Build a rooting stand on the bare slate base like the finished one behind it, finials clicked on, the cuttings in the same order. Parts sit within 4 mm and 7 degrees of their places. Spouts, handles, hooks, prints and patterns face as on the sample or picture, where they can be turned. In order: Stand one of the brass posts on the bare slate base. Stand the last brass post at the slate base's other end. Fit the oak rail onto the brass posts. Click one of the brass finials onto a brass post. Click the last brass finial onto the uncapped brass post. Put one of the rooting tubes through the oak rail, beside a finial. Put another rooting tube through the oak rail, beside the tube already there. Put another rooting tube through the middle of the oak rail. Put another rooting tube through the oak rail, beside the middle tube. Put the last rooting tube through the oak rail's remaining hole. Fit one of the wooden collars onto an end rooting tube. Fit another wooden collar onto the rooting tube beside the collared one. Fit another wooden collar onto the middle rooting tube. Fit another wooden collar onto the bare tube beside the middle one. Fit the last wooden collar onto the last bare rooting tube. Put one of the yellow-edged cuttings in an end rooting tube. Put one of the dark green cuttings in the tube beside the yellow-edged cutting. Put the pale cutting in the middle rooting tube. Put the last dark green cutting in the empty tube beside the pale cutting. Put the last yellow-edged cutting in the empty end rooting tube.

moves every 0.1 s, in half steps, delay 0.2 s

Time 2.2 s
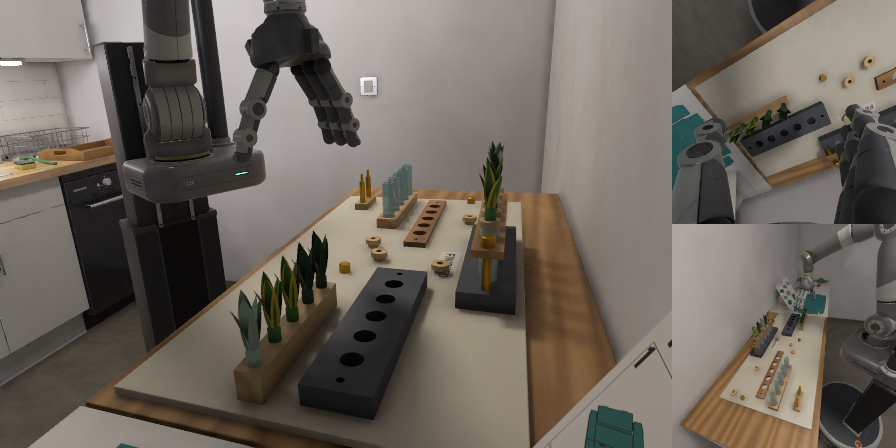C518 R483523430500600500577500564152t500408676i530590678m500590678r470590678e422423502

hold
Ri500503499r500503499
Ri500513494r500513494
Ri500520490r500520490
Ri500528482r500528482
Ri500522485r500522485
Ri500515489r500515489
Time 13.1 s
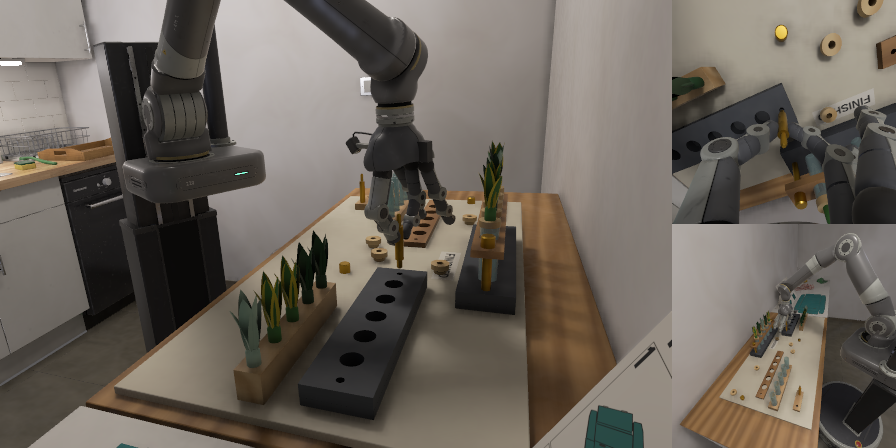C518 R523565438503600502572496569008t500482675i530600675m500513678r470602674e449442477

R500510500
R500510500
R500508500
R498508499
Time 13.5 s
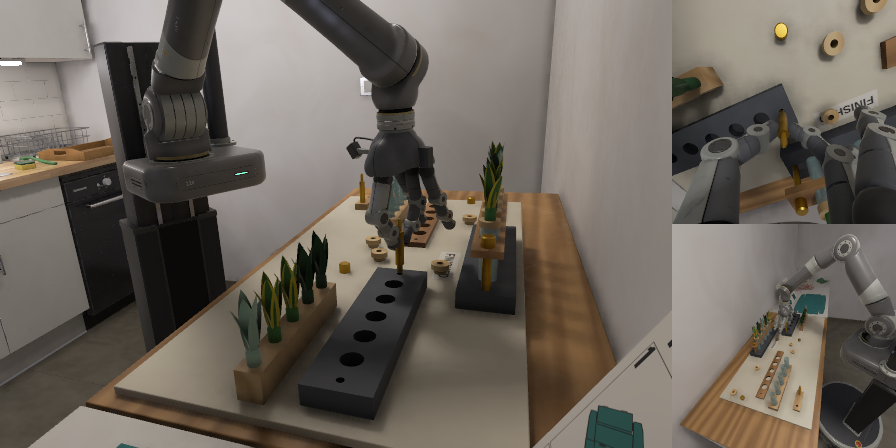C518 R523567438503600502573497569008t500482675i530600675m500513678r470602674e449443477

R498510499
R500510500
R500510500
R500508500
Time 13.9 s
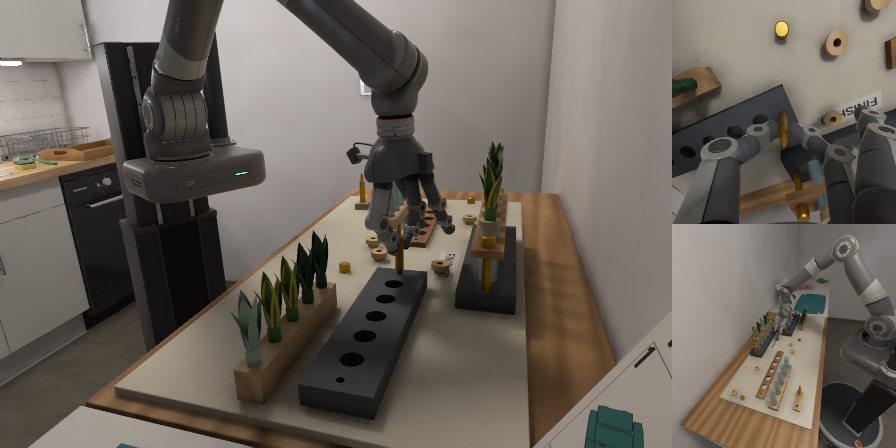C518 R523569438503600502572496569008t500482675i530600675m500513678r470602674e450444476

R500508500
R500506500
hold
hold
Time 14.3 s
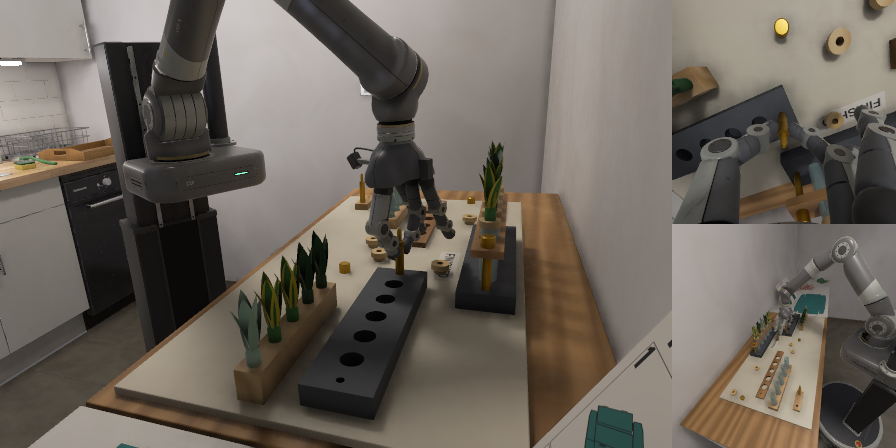C518 R523571438503600502572496569008t500482675i530600675m500513678r470602674e451445475

Rt500512495i500499500m500479490r500504497
Rt500504499i500499500m500494498r500502499
Rt500499500i500501500m500501500r500501500
R500496500t500498500i500501500m500502500
R500484500t500497500m500503500
R500468500t500496500i500501499m500504500r500502499
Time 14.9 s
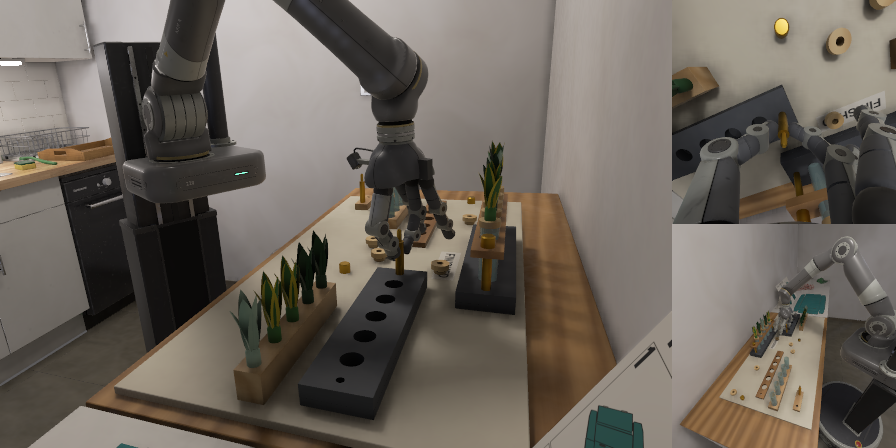C518 R523571438503600502572496569012t500480675i530600675m500515678r470601674e450445475

R498450501t500486500i500512492m500515500r500512492
R499440504i500519488
R499446518501498502500t500491500i500519487r500515489
R498458539i500514490r500510492
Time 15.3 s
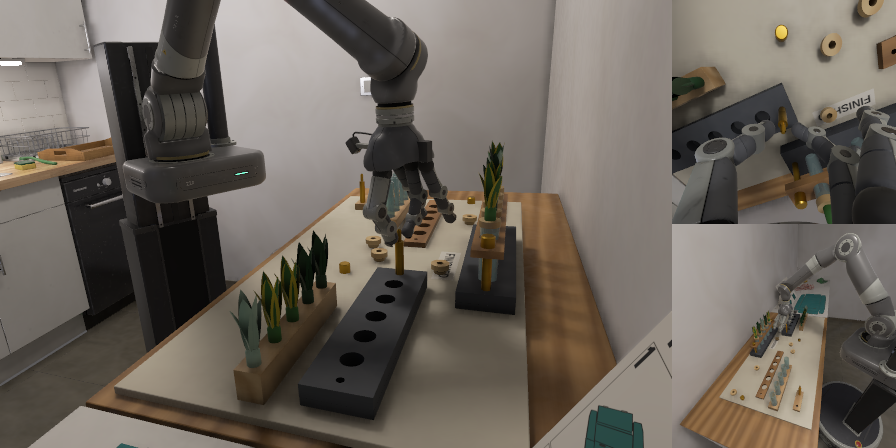C518 R523561439503600502572496569033t500470676i530609669m500527678r470609670e447441479

R496470567501498502500i500508493
R494478592501496502500r500507494
R493484604501494502500i500503497r500507494
R492490606503494505500i500505496r500506495
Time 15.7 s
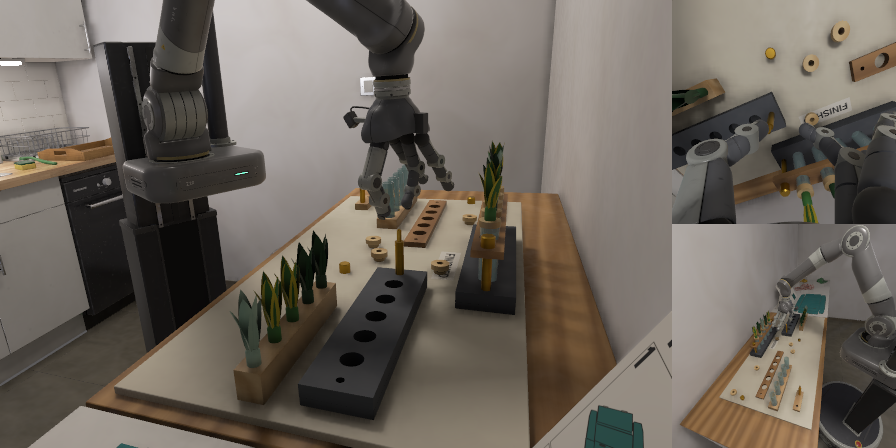C518 R522553453501600503571497571041t500467676i530621660m500531678r470619662e444434487

R492496606503496505500
R492498606503496503500
R492498608503494503500i500501499
R492500608503494503500
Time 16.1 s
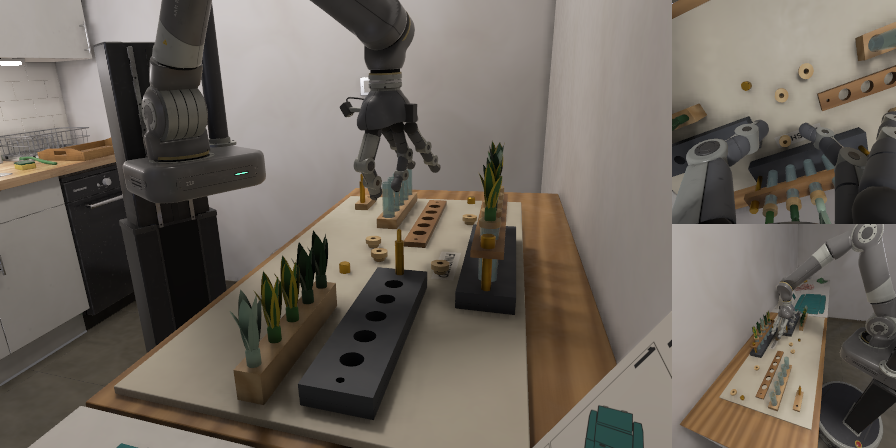C518 R521552476499600504568498573041t500467676i530625657m500531678r470625657e441430497

R494500606501496502500
R494500606501496504500
R492500606503496505500
R492500606503494503500
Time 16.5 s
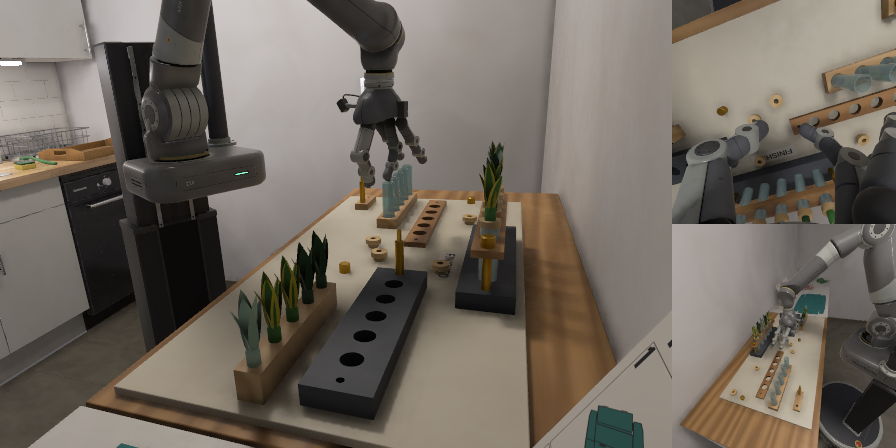C518 R519552501496600505565499576041t500467676i530625657m500531678r470625657e440427505

R492498606503494503500
R492500608503496503500
R494500606503496503500
R494500606501494502500
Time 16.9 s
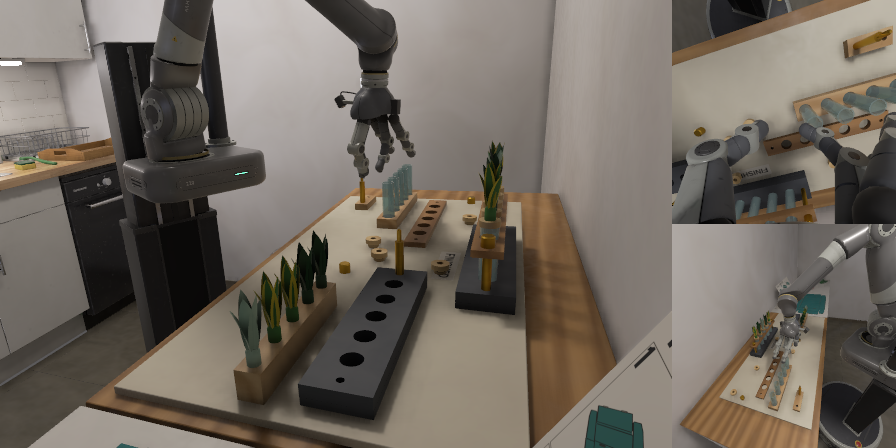C518 R518552525494600506563499578041t500467676i530625657m500531678r470625657e441426511

R492502606501494502500
R492504608503496503500
R493508604503496503500
R494514600503496503500
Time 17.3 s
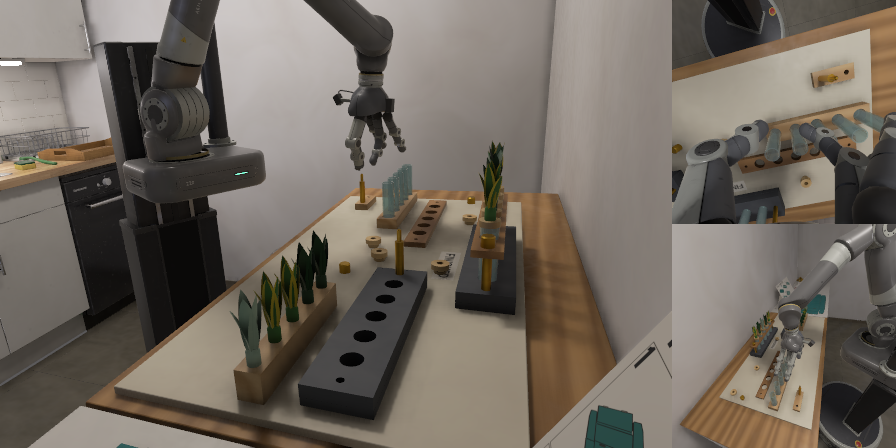C518 R516552546491599506560500580041t500467676i530625657m500531678r470625657e444427515

R495518586501496502500
R494522567502496501500
R495524540502498501500
R499522520502498501500
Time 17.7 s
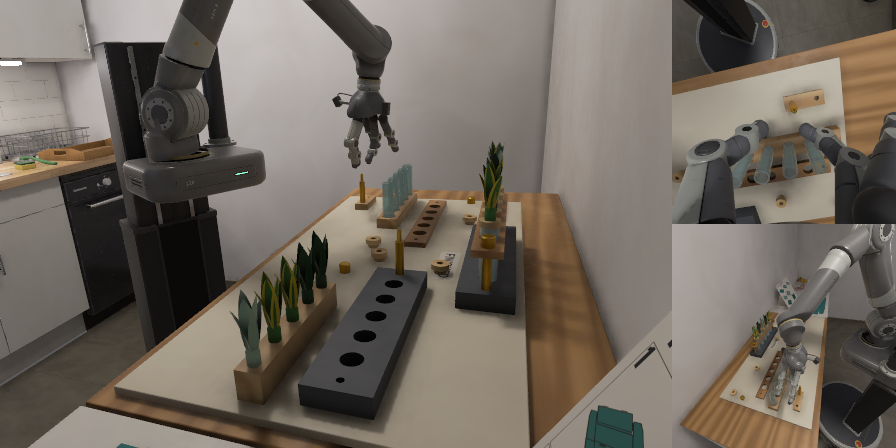C518 R515556568489599507557501582041t500467676i530625657m500531678r470625657e454431521

R500518506
R500510500
R498504499
hold
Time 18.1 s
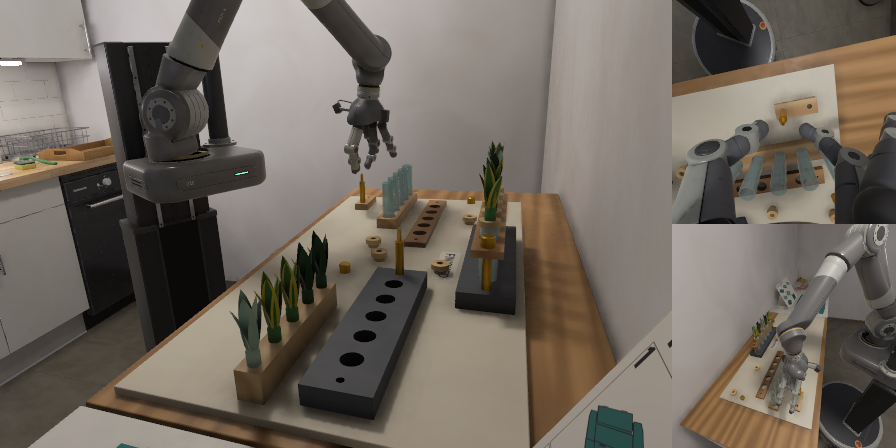C518 R515560571488599507556500583041t500467676i530625657m500531678r470625657e457433521

hold
hold
R501514498t500504501m500494500
R501530498
R500540500t500505500
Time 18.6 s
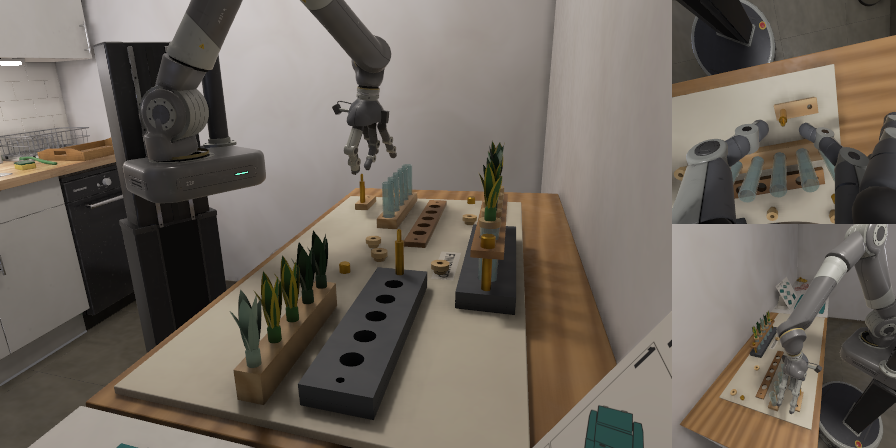C518 R515561571489599508556500583041t500467676i530625657m500531678r470625657e458433521

R500542500t500506500m500494500
R498538499t500506500m500494500
R498530499t500506500m500494500
R501520498t500506500m500494500
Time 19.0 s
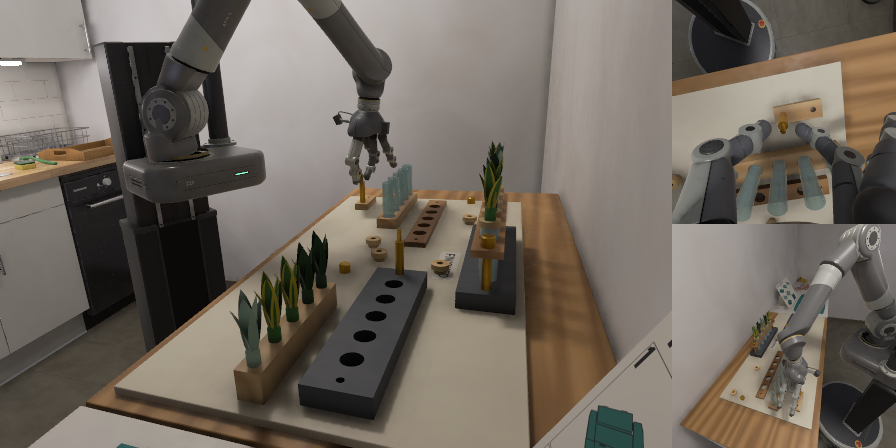C518 R515570571488599508556500583028t500472676i530625657m500524678r470625657e463437522

R501512498t500506500m500494500
Rt500506500m500494500
Rt500506500m500494500
Rt500501499m500498499
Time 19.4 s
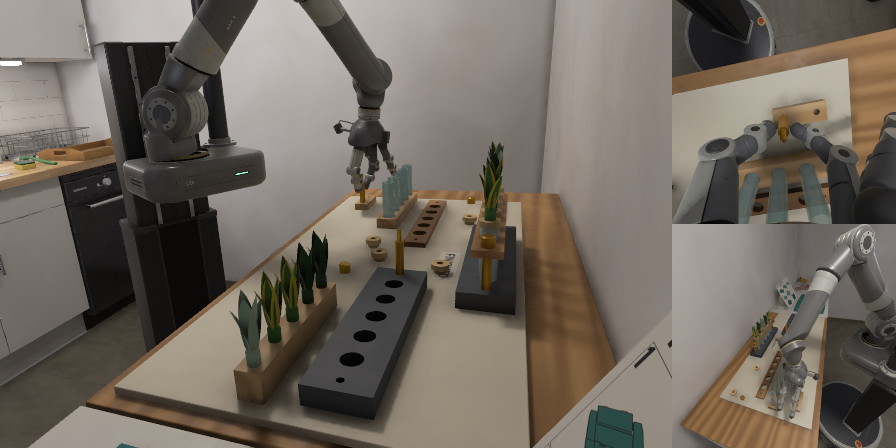C518 R515574571488599508556500583015t500479676i530625657m500517678r470625657e465438522

Rt500507497i500497503m500488495r500498502
Rt500514494i500493506m500478489r500494505
Rt500519491i500493506m500471485r500493506
R498496499i500492506r500492506
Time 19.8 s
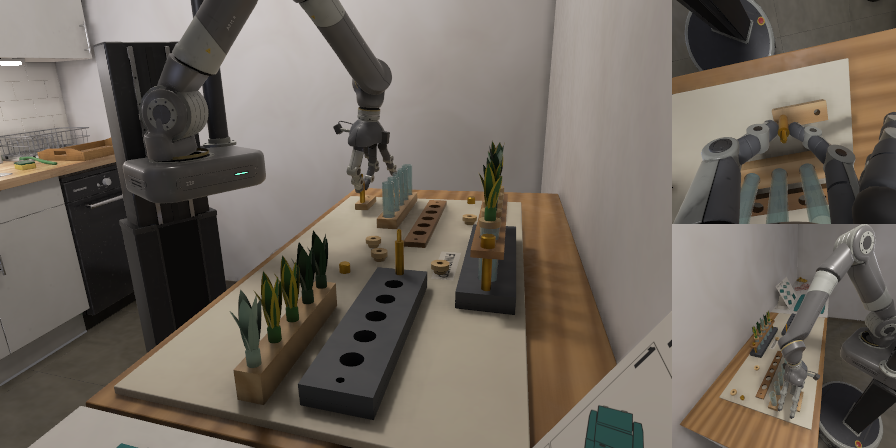C518 R515574571489599508556500583011t500481676i530625657m500515678r470625657e465438522

R498484499t500518492i500492506r500492506
R500468500500502500500i500492506r500492506
R501450496500508500500i500492505r500492505
R499436489500516500500i500492505r500492505
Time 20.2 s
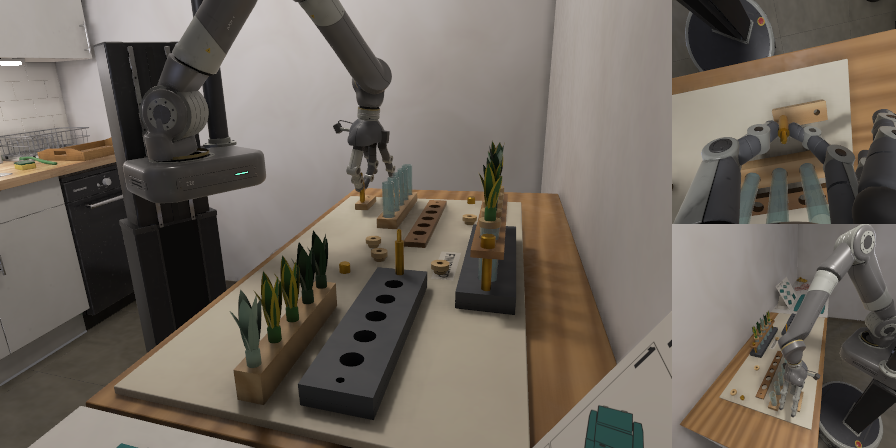C518 R515572571488599508557500582009t500482675i530614666m500514678r470614665e463436521

R497428466500524500500i500492505r500492505
R496428439500532500500i500492505r500492505
R496442416502536501500i500493504r500492505
R495460403502536501500
